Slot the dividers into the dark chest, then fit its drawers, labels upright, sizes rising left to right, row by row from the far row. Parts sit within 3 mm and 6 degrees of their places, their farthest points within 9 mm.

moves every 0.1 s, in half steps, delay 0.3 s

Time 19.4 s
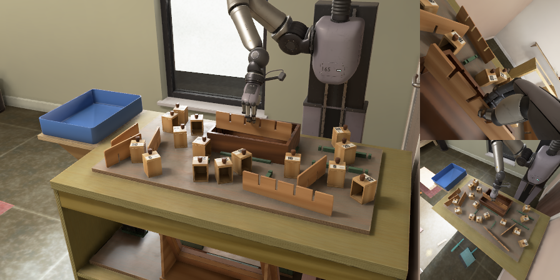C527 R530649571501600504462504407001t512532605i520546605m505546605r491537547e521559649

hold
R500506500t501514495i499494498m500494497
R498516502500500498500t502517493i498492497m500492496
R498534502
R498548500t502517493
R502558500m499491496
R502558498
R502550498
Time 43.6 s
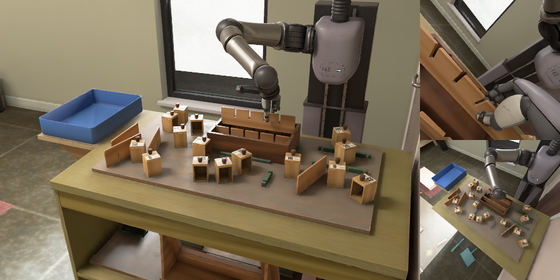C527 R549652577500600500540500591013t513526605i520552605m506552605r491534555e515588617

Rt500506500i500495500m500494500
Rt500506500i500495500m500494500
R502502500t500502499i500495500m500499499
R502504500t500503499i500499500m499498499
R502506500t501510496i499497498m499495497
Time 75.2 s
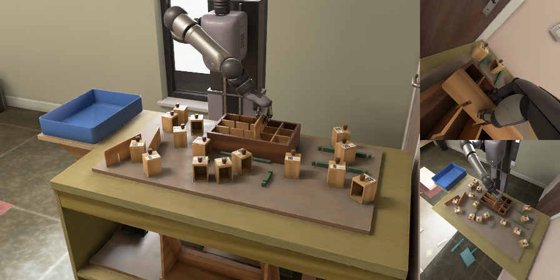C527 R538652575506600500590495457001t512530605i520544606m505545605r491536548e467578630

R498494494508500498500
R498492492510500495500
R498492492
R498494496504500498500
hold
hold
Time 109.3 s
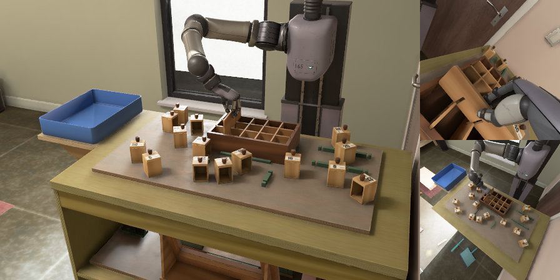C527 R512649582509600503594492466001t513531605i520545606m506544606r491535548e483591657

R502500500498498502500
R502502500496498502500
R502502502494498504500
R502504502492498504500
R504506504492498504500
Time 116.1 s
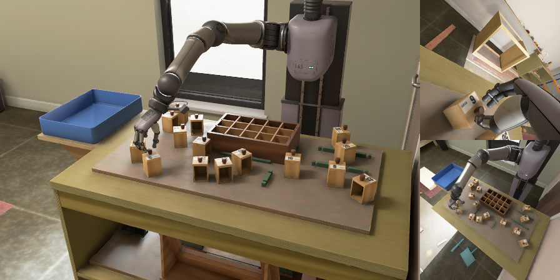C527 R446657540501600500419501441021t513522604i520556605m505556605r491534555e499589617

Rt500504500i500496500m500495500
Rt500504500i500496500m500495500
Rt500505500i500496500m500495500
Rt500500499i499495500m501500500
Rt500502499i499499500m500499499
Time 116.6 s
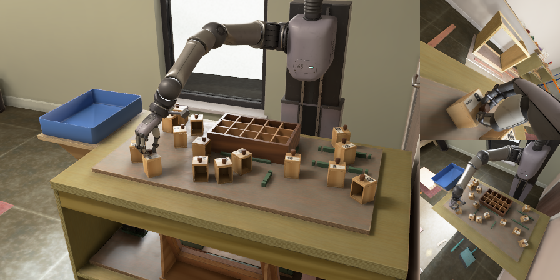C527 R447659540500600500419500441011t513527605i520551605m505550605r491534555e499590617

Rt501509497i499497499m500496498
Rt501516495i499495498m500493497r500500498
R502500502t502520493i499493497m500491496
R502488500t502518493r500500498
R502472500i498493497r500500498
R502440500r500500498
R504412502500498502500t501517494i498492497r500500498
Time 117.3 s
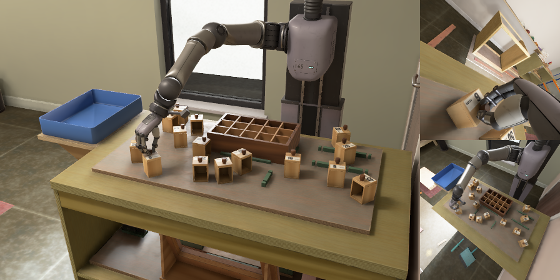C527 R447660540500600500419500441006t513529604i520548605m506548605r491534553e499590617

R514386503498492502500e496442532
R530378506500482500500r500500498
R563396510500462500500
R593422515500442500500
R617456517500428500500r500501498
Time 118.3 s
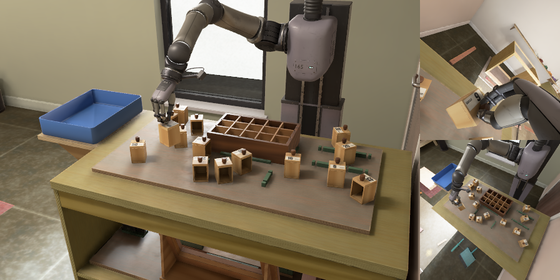C527 R466634543500600500453500412006t513530604i520548605m506548605r491535548e495571635

R633498518500416498500e479528521
R633500518500416498500e484528509
R633500516500416498500e488530497
R633500516500416500500e493526484
R631498517500418500500
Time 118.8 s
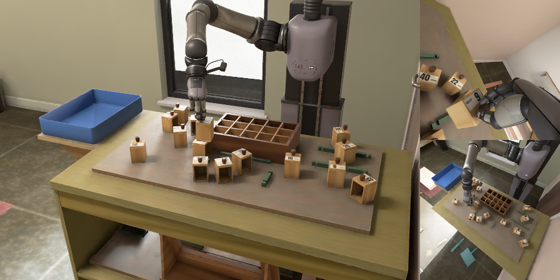C527 R493633546500600500509500400006t513530604i520548605m506548605r491536547e491575642

R631498519502418500500
R631500519502418498500
R631500519502416498500
R629500517500418498500
R625504517500422498500
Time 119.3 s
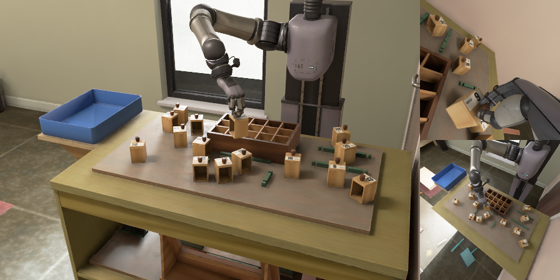C527 R519633549499600500562500422006t513530604i520548605m506548605r491536547e491579637

R609516514500432498500
R589530513500444500500
R559538509500462500500
R534536506500478500500e509524475
R516526503
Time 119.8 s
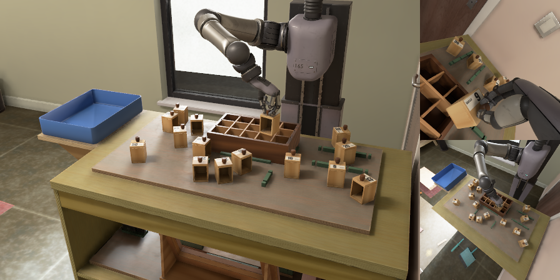C527 R543635552500600500594500465006t513530604i520548605m506548605r491536547e496582625

hold
hold
hold
hold
R502500498500498498500
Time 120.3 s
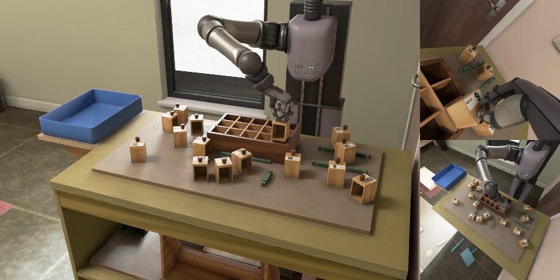C527 R549641553500600500597500478006t513530604i520548605m506548605r491536547e497585622

R502504496500496496500t501516494m499490495
R502508496
R502512498
R502510500
R502506502
hold
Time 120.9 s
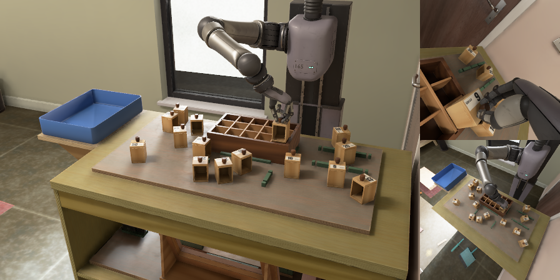C527 R549642552502600500598498479006t513530604i520548605m506548605r491536547e497586621

hold
hold
R502508500
R504520500498502500500
R504536502
R504546502
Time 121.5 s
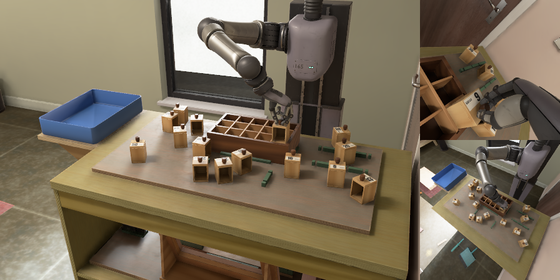C527 R549643552502600500598498479006t513530604i520548605m506548605r491536547e497587621

R502556502
R502560500
R502554500
R502540500
R502524502
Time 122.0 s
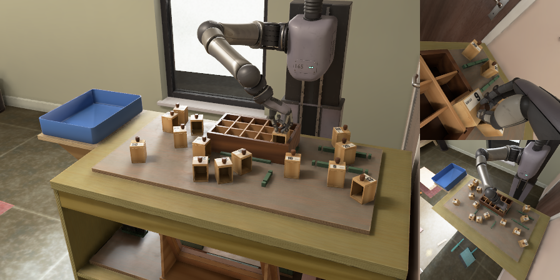C527 R549652552502600499598498479006t513530604i520548605m506548605r491536547e496590620

R502510502
hold
hold
Re498508500
Re494518504
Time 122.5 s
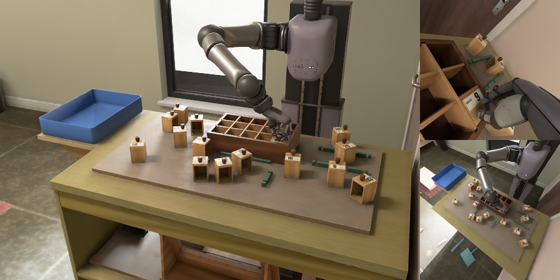C527 R549658552502600499598498479006t513530604i520548605m506548605r491536547e497593619

Ri499493497m498490495e490536507
Re488546509
Rt501513495i499495498m499492496e490550507
R502500500t500505499i499498500m500497499
R502498500t500499500i499501500m501501500
Rt500498500i499502500m501502500
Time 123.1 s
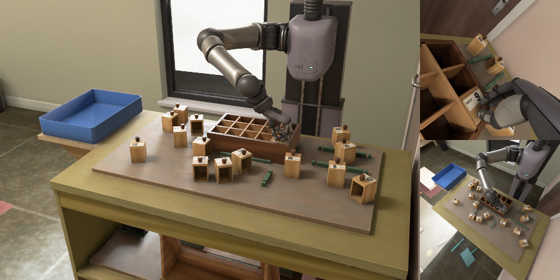C527 R549658552502600499598498479005t513530604i521548605m505548605r491536547e495599620

R502494500t500497500i500503500m501503500
R502484500t500496500i500504500m501504500
R504470500500502500500t500494500i500506500m500507500r500499503
R516456491500514500500t500496500i500504500r500498505
R529448478500528502500m499503500r500498506
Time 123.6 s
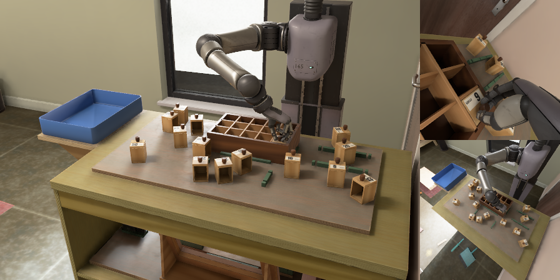C527 R549657552502600499598498478011t513527604i520551605m506551606r491536547e495601620

R546454461500546502500r500499505e515464485
R559466449500562502500
R571480442500572500500r500500502
R575490438500576500500
R575494438500578500500
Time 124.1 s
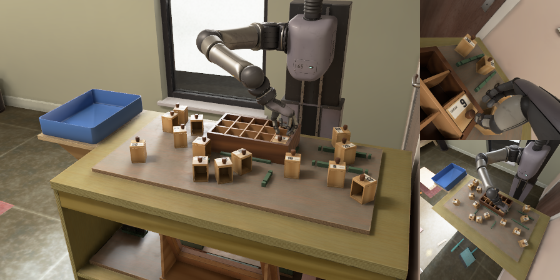C527 R553649548501600499593499463021t513523604i520556605m505556605r491534554e497594618

R575498438500578500500e589420447
R575498438500578500500e607422446
R575500438500578500500e623432447
R573500438498580500500e633446448
R573502438498578500500
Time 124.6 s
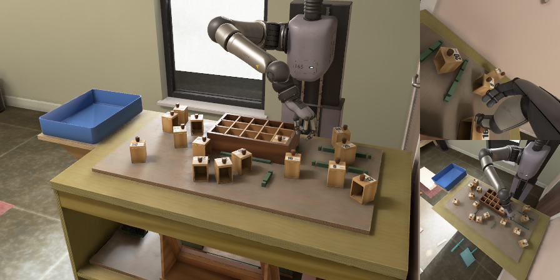C527 R568648536500600500561500421021t513522604i520556605m505556605r491534555e512580608

R569506442498574500500
R561514448498566500500e610514462
R546520461498550500500e580526469
R531524474498534500500
R517518487
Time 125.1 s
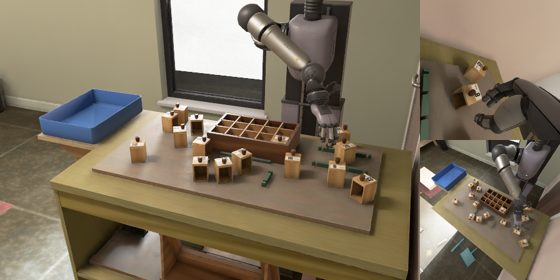C527 R582648523500600500513500401021t513522604i520556605m505556605r491534555e537574598

hold
hold
hold
hold
hold
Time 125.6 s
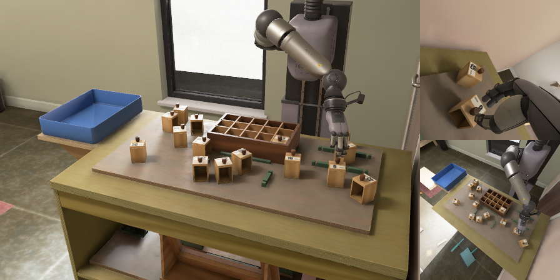C527 R587652519500600500494500400021t513522604i520556605m505556605r491534555e545577595

hold
R500498502
R498498502
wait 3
R502506502
R502514502
R502526502
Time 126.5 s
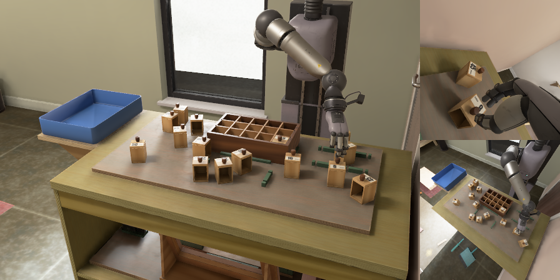C527 R587652519500600500494500400021t513522604i520556605m505556605r491534555e544577595

R502534502
R502534502
R502526500t500504500i500496500m500495500
R502516500500500498500t500505500i500495500
R500510500i499495500m500494500
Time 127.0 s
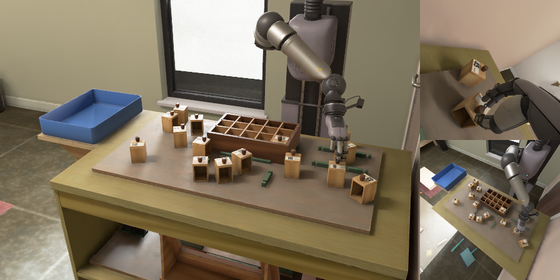C527 R587657519500600500494500400021t513522604i520556605m505556605r491534555e545579595

R500504502t500504500i499495500m500494500
Rt500504500i500495500m500495500
Rt500499500i500495500m500494500
Ri500494500m500500499
Rt500506498i499498499m500497498
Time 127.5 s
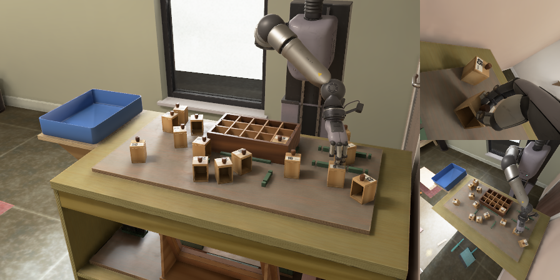C527 R587659519501600500494500400009t513527605i520549606m505549606r491534555e546581594

Rt501515496i499497498m500496498r500500498
Rt502521493i498495497m499492497
Ri499493497m499492496r500500498
Rt501509497i499496499m500496498
R500500500t500498500i500499500m501500500r500500501
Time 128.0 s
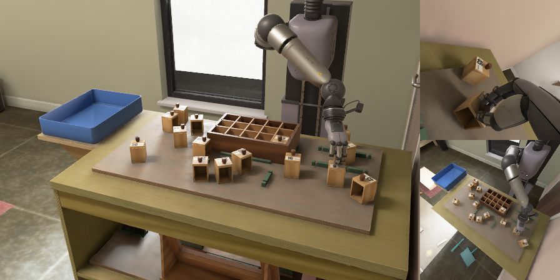C527 R587659519501600500494500400007t513528604i520547605m505548605r491534554e546581594

Rt500497500i500502500m501502500
Rt500496500i500503500m500503500
Rt500496500i500504500m500504500r500500501
Rt500495500i500509500m500507500
R500492500t500498500i500510500m500507500r500500501
R500482500i500509500m499507500
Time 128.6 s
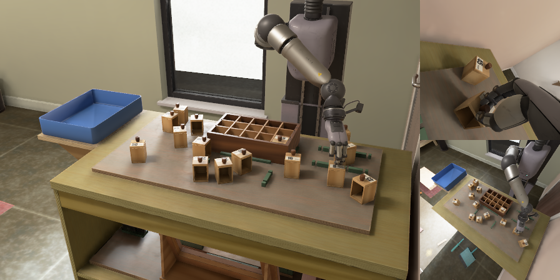C527 R587659519501600500494500400013t513524604i520549605m506551605r491534554e546581594

R500472500i500504500m499503500
R500466502i500499500m500499500
R502470502
R502478502t499500500
hold
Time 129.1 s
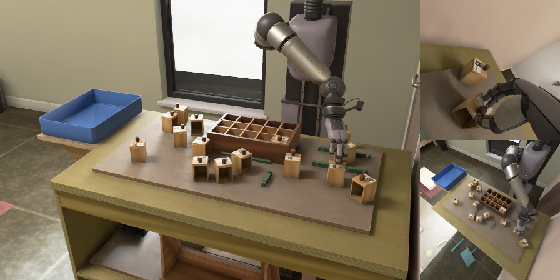C527 R587656519501600500494500400023t513522604i520558605m505558605r491534555e545579595

hold
hold
R500510502
R500522502500500502500
R502532502e504522492
R502532502t500504500i500497500m500496500
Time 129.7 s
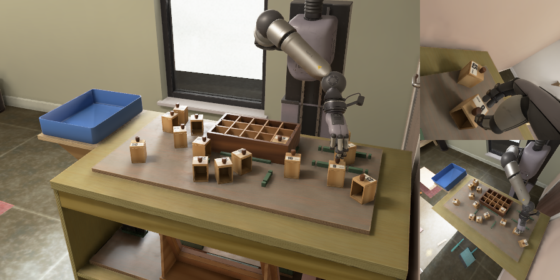C527 R587654519501600500494500400022t512522604i520557605m505556605r491534555e545577595

R502524502t500505500i500496500
R500514502i500496500m500495500
Rt500504500i500496500m500495500
Rt500504500i500496500m500495500
Rt500503500i500495500m500495500
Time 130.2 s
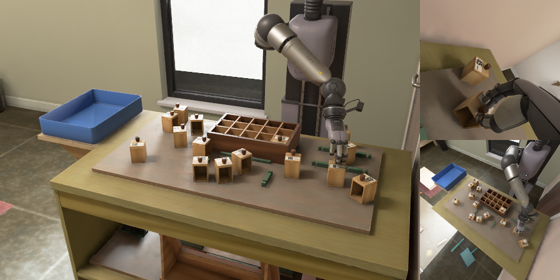C527 R587659519500600500494500400015t512526604i520554605m505553605r491534555e546581594

Rt500499500i500495500m499500500
Ri500495500m500501500
hold
Rt501510498i499498499m500496499
Rt501517495i499496498m500492497r500500498
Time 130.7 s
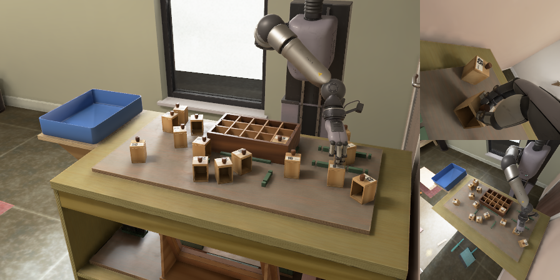C527 R587659519500600500494500400010t512527605i520549606m505549605r491534555e546581594

Rt502521493i498493497m499490496
R500500500i498492497m499492496r500500498
Ri498491497m499491496r500500498
Rr500500498
Rr500500498
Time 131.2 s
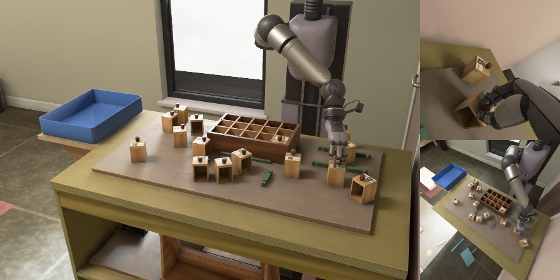C527 R587659519500600500494500400006t513529605i520548605m505548605r491534554e546581594

hold
Rr500500498
hold
R500498502
R500486502r500501498
R500470502
R502440500
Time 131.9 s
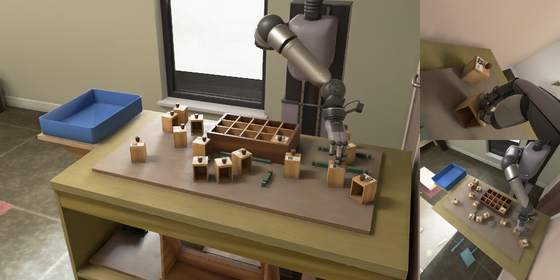C527 R587659519500600500494500400006t512529605i520547605m505548605r491534550e546581594

R500412502500498500500
R492390508500486500500r500501499e463454524
R483386517502468500500
R469406526502446500500
R460432532502430500500
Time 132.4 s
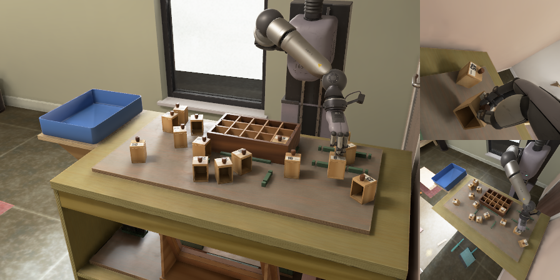C527 R587647519500600500496500400006t513529605i520547605m505548605r491535548e543575597

R454460537500420498500
R452476539500416498500e389548526
R452488539500414498500e399566522
R452494539500414500500e415576519
R452498539500412500500
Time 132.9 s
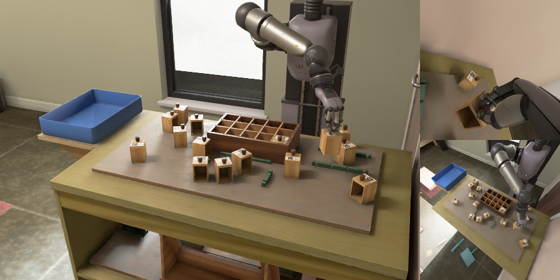C527 R579634525500600501540501408006t513529605i520547605m505548605r491536547e524574603

R452498539500412500500
R452498539500412500500
R452498541500412500500
R452498541500414498500
R454498541500414498500e498540494
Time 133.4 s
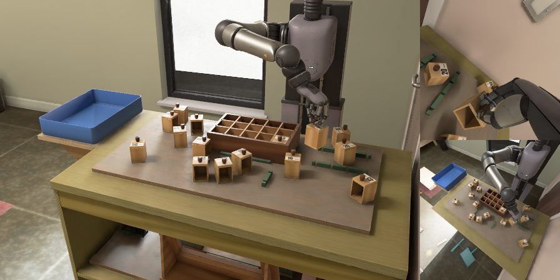C527 R569633533500600501585501447006t513529605i520547605m505548605r491536547e510588606

R454498539500414498500
R454498539500414500500
R452498539500414500500
R452498539500414500500
R452498541500414500500t501518493
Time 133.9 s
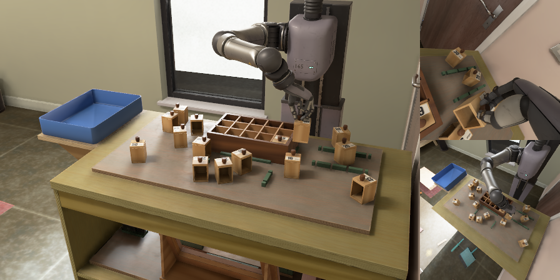C527 R559633541500600501600500503006t513529605i520547605m505548605r491536547e510595605

R452498539500414500500
R454498541500414500500
R454498539500414500500e518472491
R454502539502414500500e516458499
R454506539502414500500e514448503
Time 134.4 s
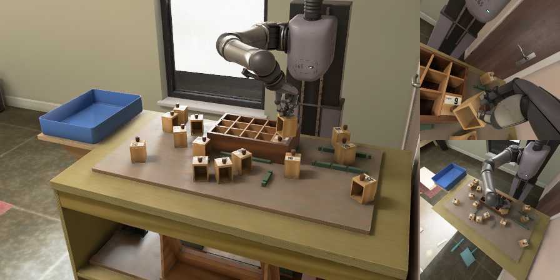C527 R549633549500600500580500559006t512529604i520547605m505548605r491536547e513595603

R456516537502420500500e508458506
R460526534500430500500e502462508
R471534526500450500500e502474504
R483534517500468500500
R492524508
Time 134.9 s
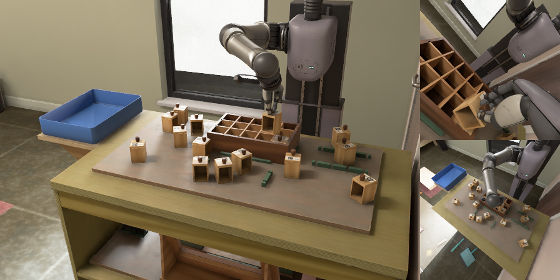C527 R540636556500600500535500594006t512529604i520547606m505548605r491536547e515587603

hold
hold
hold
hold
R502502498502500500500
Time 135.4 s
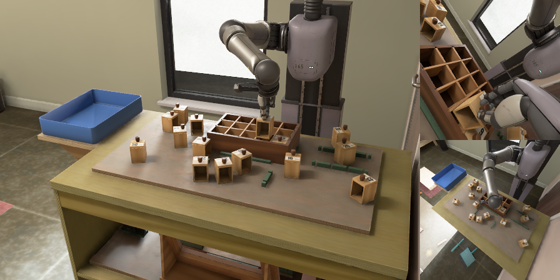C527 R537641558500600500522500598006t512529604i520547606m505548605r491536547e515586603

R502504498506500498500
R502506498
hold
R502506500
R502508500t500517494i498491496
R502508500
hold
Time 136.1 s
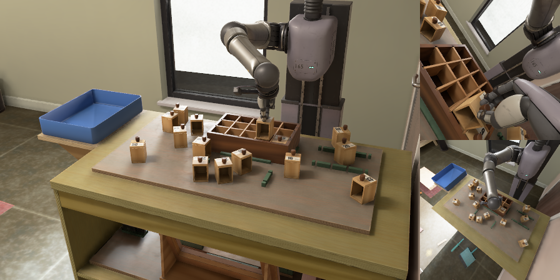C527 R537642558501600503522497598006t512529604i520547606m505548605r491536547e516587602

hold
hold
R502496502
R502492502
R502488502
R502486502
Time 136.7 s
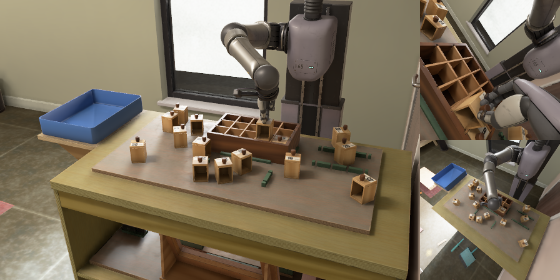C527 R537643558501600503522497598006t511529605i520547605m505548605r491536547e516588602

hold
hold
hold
hold
R502498502498504498500
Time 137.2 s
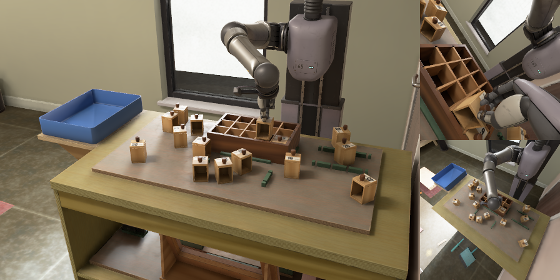C527 R537641558501600503522497598006t511529605i520547605m505548605r491536547e516587602

R502500502496508496500t502518493m500491495
hold
R502502502498506498500
R502506502
R502510502
hold
